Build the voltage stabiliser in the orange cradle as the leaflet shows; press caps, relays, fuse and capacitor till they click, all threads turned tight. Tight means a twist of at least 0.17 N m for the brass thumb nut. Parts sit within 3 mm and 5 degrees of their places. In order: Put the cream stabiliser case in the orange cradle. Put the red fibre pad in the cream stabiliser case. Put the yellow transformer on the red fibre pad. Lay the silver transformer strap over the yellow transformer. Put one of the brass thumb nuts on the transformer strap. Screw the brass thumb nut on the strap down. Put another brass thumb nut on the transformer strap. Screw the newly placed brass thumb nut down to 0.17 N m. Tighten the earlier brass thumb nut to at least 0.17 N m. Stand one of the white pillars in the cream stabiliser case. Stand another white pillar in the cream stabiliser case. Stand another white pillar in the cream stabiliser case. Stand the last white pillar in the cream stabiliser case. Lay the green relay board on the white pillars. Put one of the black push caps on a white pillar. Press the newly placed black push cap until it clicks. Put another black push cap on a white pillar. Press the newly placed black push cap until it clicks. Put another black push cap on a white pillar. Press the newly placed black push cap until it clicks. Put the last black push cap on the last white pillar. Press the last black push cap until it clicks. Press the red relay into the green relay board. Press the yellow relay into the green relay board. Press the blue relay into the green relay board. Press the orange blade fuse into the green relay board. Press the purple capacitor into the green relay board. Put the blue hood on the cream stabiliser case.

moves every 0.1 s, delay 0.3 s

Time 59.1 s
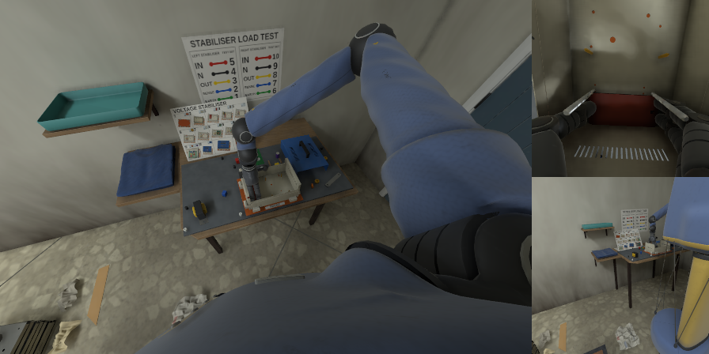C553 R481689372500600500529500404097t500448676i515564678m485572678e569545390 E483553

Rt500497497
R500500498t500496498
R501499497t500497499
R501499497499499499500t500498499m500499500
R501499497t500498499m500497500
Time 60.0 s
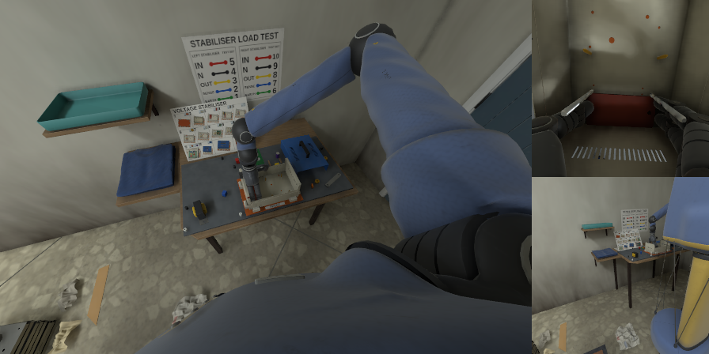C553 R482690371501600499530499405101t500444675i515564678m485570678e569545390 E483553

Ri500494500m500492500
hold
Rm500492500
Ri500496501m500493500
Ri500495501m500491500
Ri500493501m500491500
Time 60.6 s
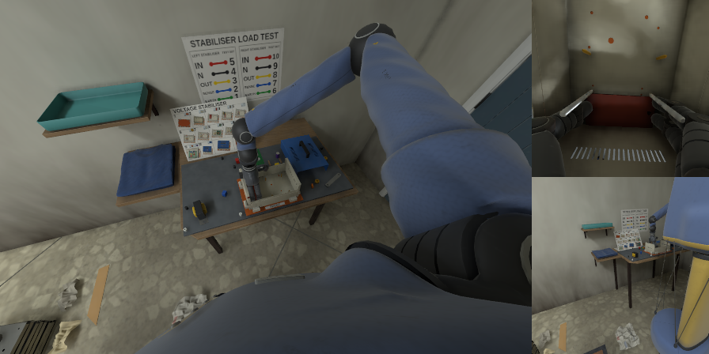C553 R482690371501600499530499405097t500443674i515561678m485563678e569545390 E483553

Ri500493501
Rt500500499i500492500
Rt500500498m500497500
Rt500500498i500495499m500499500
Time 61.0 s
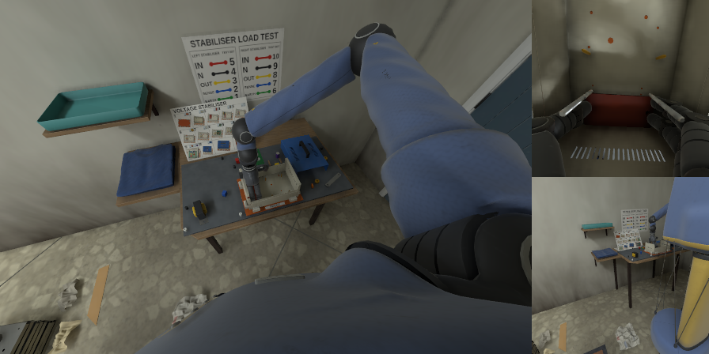C553 R482690371501600499530499405094t500441674i515559678m485557678e569545390 E483553

Rt500500498m500503500
Rt500499499i500498499m500506501
hold
hold
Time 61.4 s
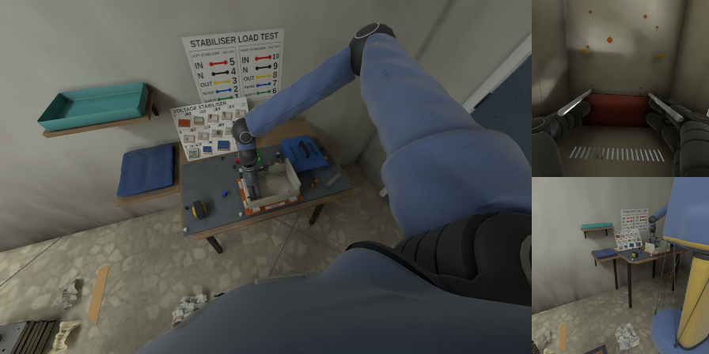C553 R482690371501600499530499404094t500439672i515557678m485556678e569545390 E483553

R500498499
R500497498501500501500t500498499i500502501m500498499
R500496497m500499499
Rt500499499i500502501m500498499
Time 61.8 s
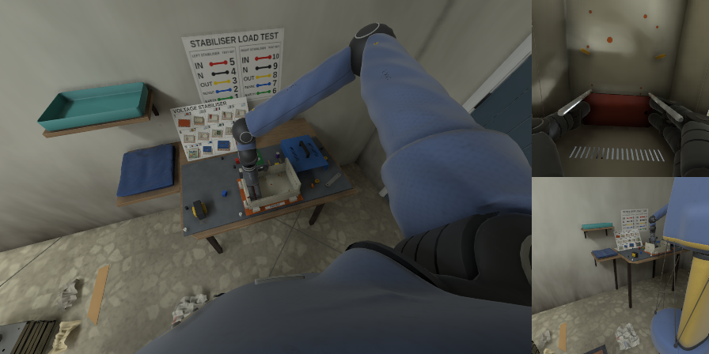C553 R482690371501600499530499404097t500439672i515557678m485560679e569545390 E483553

hold
Ri500499500
hold
Rt500504502i500505499m500506500
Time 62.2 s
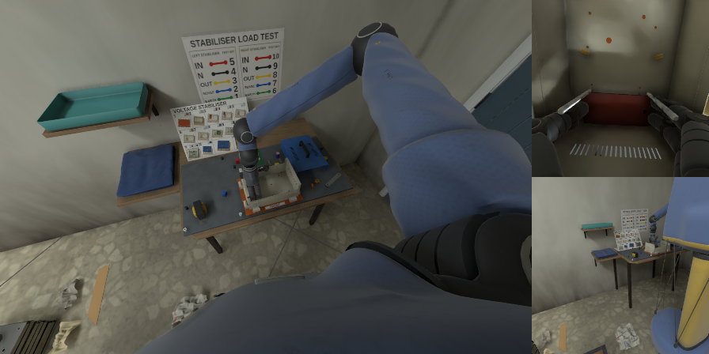C553 R482689371500600500530500404099t500437671i515560679m485558678e570545390 E483553

Rt500506503
Rt500505503i500505500
Rt500502502i500504500m500504500
Rt500499502i500505500m500505500
Rt500497501i500505500m500506500
Rt500496501i500505499
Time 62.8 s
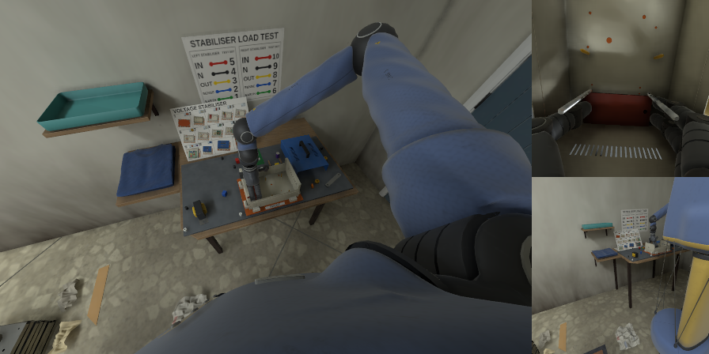C553 R482689371500600500530500404098t500442673i515563678m485563678e570545390 E483553

Rt500496501i500503499m500503499
Rt500496501i500501499m500500499
Rt500496501i500499499m500499499
hold
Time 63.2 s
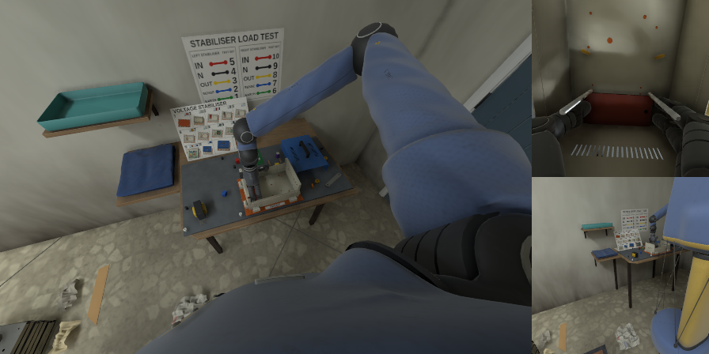C553 R482689371500600500530500404105t500439675i515566678m485567679e570545390 E483553

hold
Rt500495501i500500501m500499501
R499500498
R499501498i500500502
R500501498t500499500
hold
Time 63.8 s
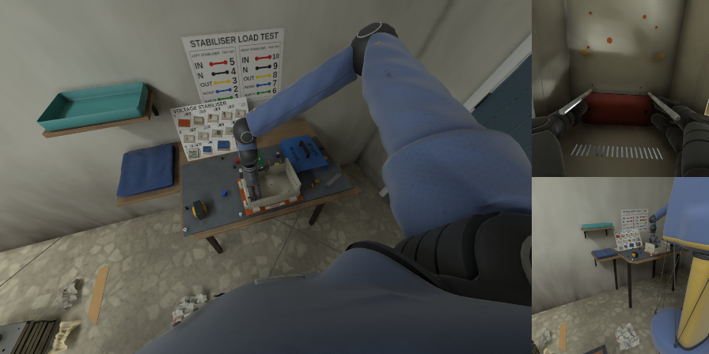C553 R482689370500600500530500404110t500432677i515564678m485565678e570545390 E483553

Rt500499499i500500499m500501499
Rt500498499m500502499
Rt500497499m500503498
Rt500501500i500501499m500504498
Ri500502498m500505498
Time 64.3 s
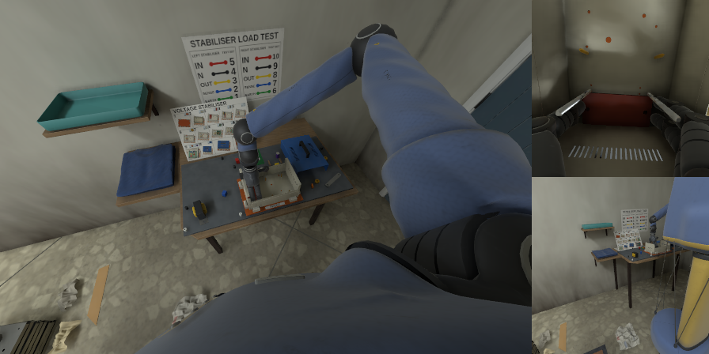C553 R482689370500600500530500404111t500430677i515564679m485563679e570546390 E483553

Ri500502499m500506500
hold
Ri500503500m500504500
Ri500503501m500503501
Ri500502501m500502501
Rm500500501
R499498499m500498499
hold
Ri500499499
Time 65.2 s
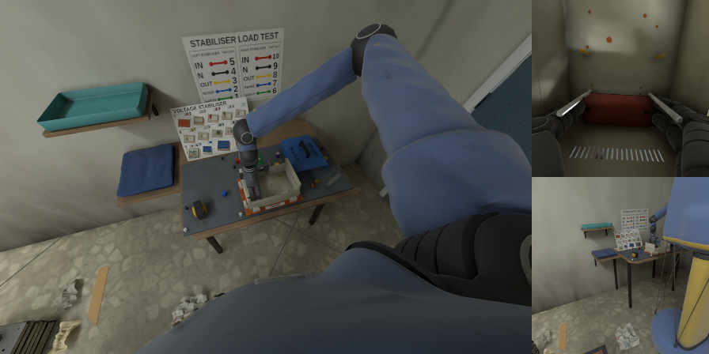C553 R482689370500600500529500404113t500430676i515565679m485566679e570546390 E483553

R499499499
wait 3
Rt500509500i500495500m500494500
Rt500515502
Rt500515501
Rt500515500
Rt500515500
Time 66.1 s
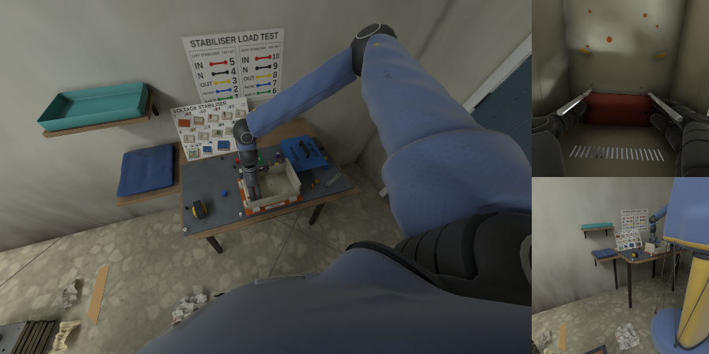C553 R482689370500600500530500404104t500434676i515562678m485561678e570546390 E483553

Rt500515500i500498501
Rt500515499i500495501m500494501
Rt500515499i500490501m500490501
Rt500514498i500488500m500488500
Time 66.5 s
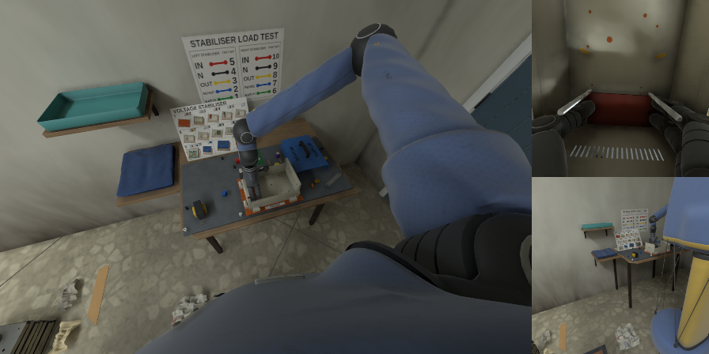C553 R482689371500600500530500404092t500447678i515562678m485562678e570546390 E483553

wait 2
R499498499
R499496500
R499493500
R499492500
R499492499
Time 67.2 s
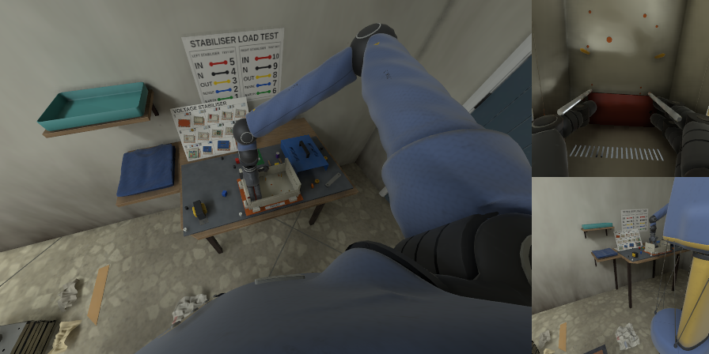C553 R482689371500600500530500404092t500449678i515563678m485563678e570545390 E483553

R499492499
R499491499
R499492499
R500494499
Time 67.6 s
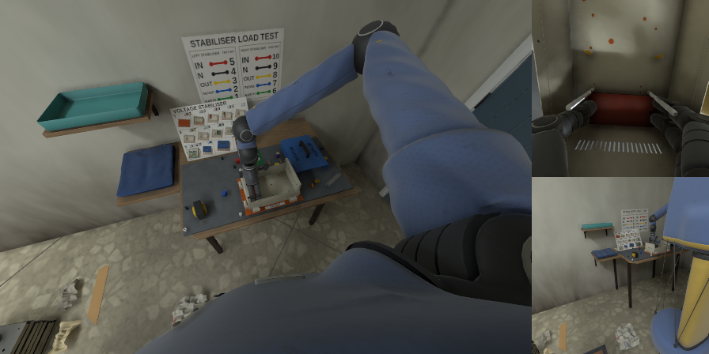C553 R482687371500600500530500405092t500449678i515563678m485563678e571544390 E483553

hold
hold
hold
R499493499
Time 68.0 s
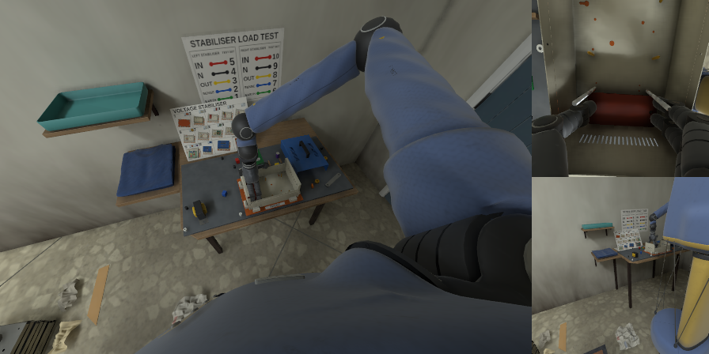C553 R482684371500600500530500405092t500448678i515563678m485563678e571542390 E483553

R499488499
R499486499
R500486498
R499486498
R499486499
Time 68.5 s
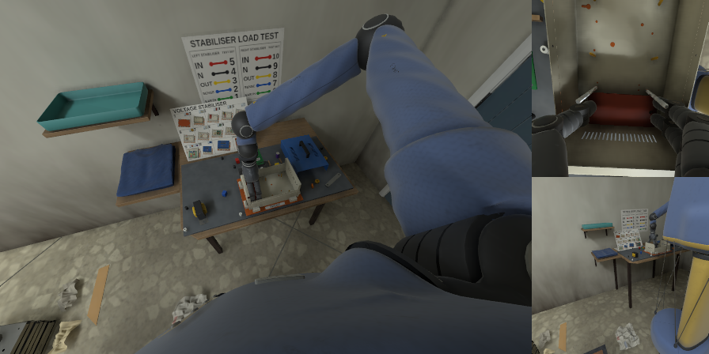C553 R482682371500600500530500405092t500448678i515563678m485563678e572541389 E483553

R499486499e502489499
R500486499
R499487499
R500487499
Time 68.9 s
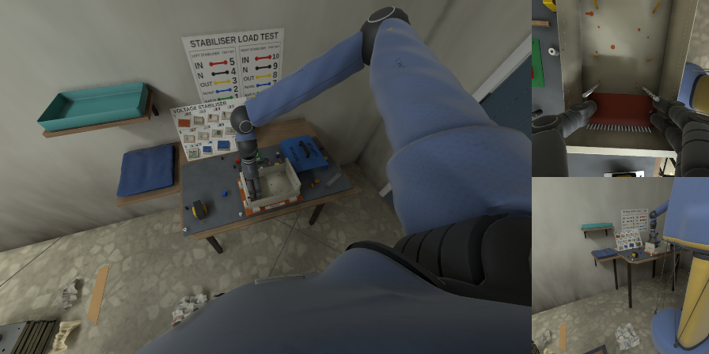C553 R482676371500600500530500404092t500448678i515563678m485563678e573537389 E483553

R500486499
R500486499
R504489500
R507491501
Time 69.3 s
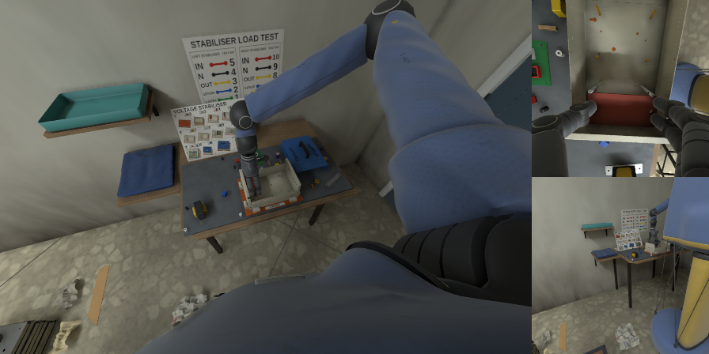C553 R482672371500600500530500405092t500448678i515563678m485563678e574534388 E483553

R508491502
R507489502
R504487500
R502487499
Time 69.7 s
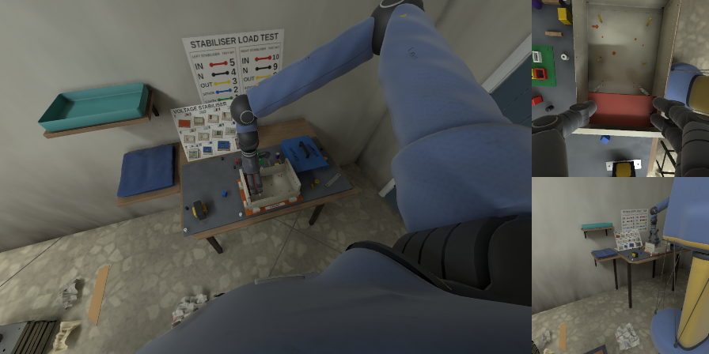C553 R484668371500600500530500404092t500448678i515563678m485563678e577531388 E483553

R500491499500500499500
hold
hold
hold
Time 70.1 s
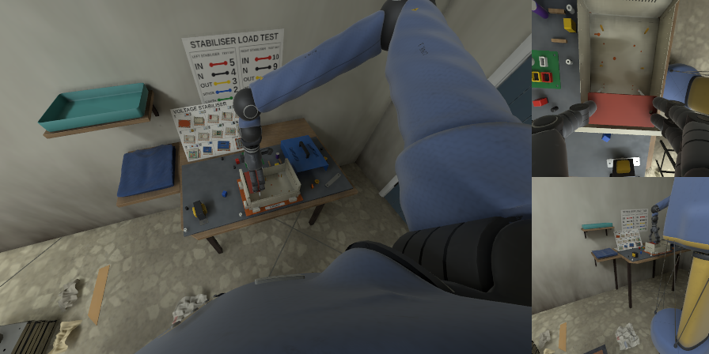C553 R486663372499600500530500405092t500448678i515563678m485563678e580528386 E483553

hold
hold
hold
R499489499
R498479499e505486496
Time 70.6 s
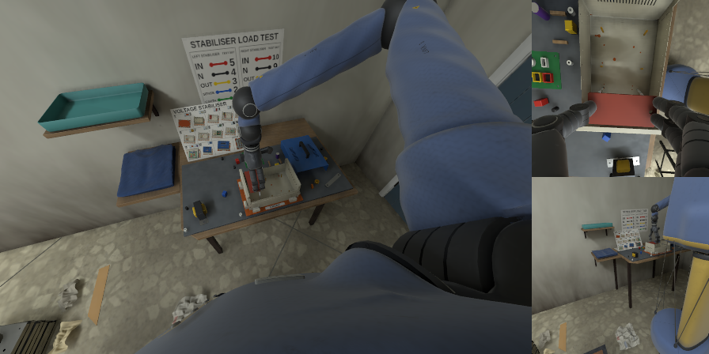C553 R486662372500600500530500404092t500448678i515563678m485563678e579527386 E483553

R494475501e501483496
R488478503e495487498
R476485509e484493502
R466493514e473500505
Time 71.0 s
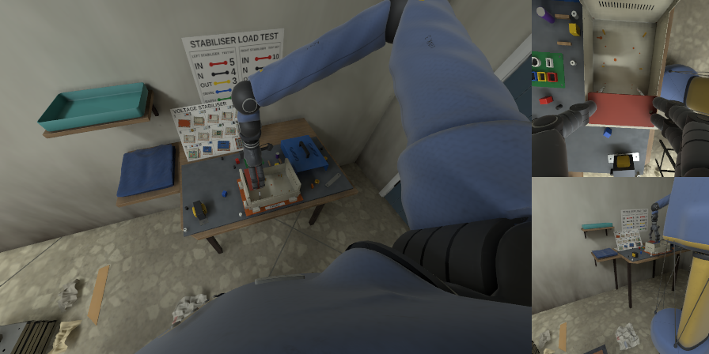C553 R486656372500600500530500404092t500448678i515563678m485563678e580524386 E483553

R456498518e462502506
R451499520e456502505
R448499521e454503504
R448498521e456504503
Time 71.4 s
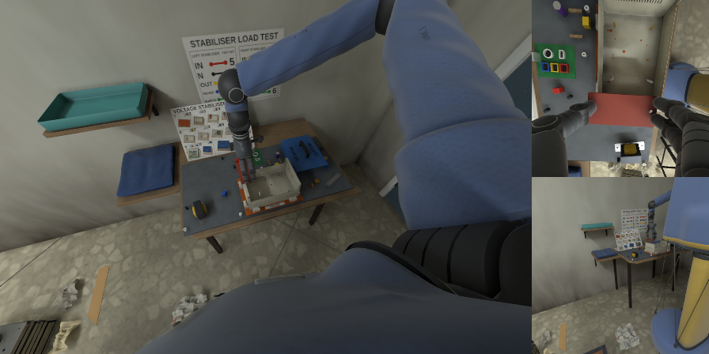C553 R475651378500600500530500404092t500448678i515563678m485563678e572520386 E483553

R449501521501500501500e456508502
R449506522e454512501
R451515520e454517500
R454523519
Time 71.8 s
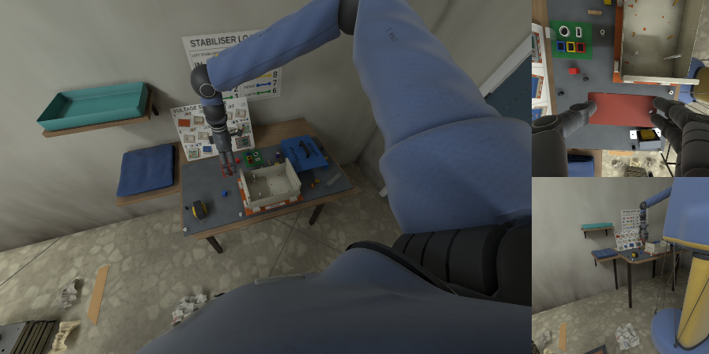C553 R453652387501600499530499404092t500448678i515563678m485563678e553520388 E483553

R461533516
R469540513
R479547508
R487548505e480533499
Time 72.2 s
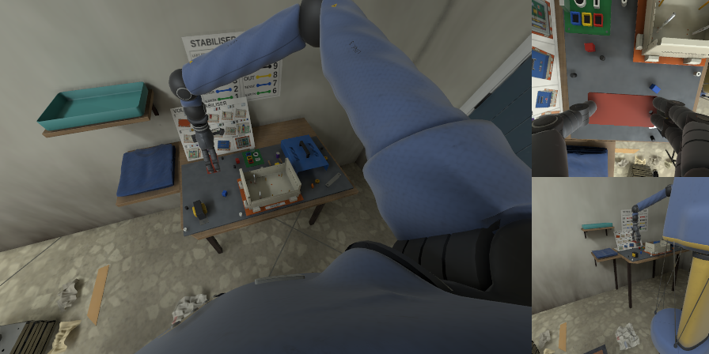C553 R434660396501600499530499404092t500448678i515563678m485563678e532526387 E483553

R494544502e486529499
R497535500e494526501
R500525499
R500517499501500501500
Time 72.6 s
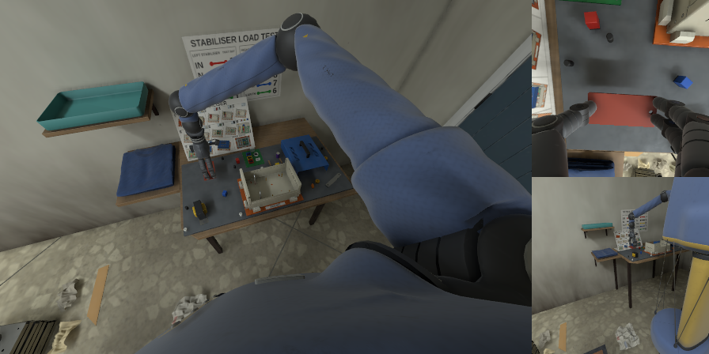C553 R425679400501600499530499404092t500448678i515563678m485563678e520540387 E483553

R500510499
hold
hold
hold
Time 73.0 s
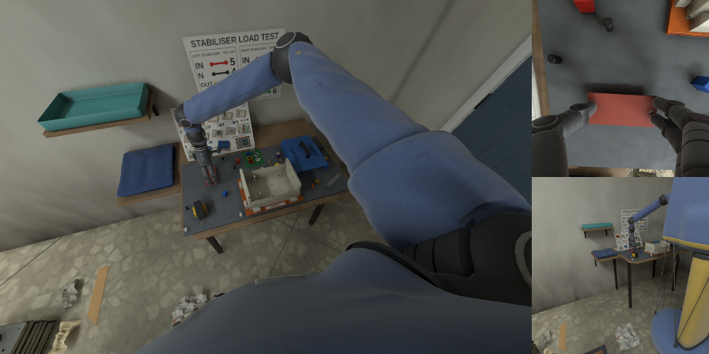C553 R425690400500600499530499404092t500448678i515563678m485563678e517549386 E483553

R500499499
R500502499
R500504499
R499505498
R499504498
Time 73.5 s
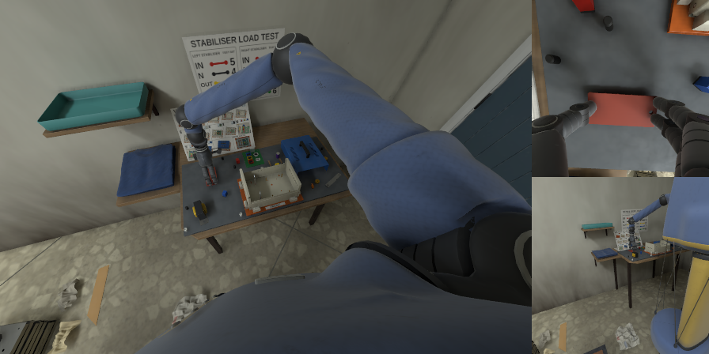C553 R425691400500600500530500404092t500448678i515563678m485563678e518549387 E483553

R500504498
R500503499
R500498499
hold
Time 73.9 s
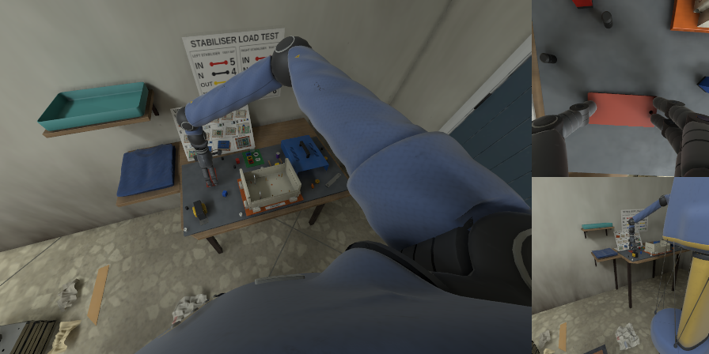C553 R425693400500600500529500404092t500448678i515563678m485563678e517551386 E483553

hold
hold
hold
hold
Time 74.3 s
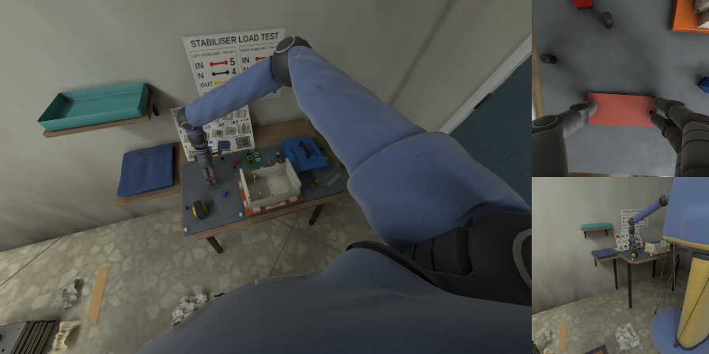C553 R425693400500600500529500404092t500448678i515563678m485563678e517551387 E483553

Rt500499500i500507500m500507500
Rt500499500i500509499m500509499
Rt500499500i500512498m500512498
Ri500507499m500507499
Ri500501501m500501501
Ri500498501m500498501
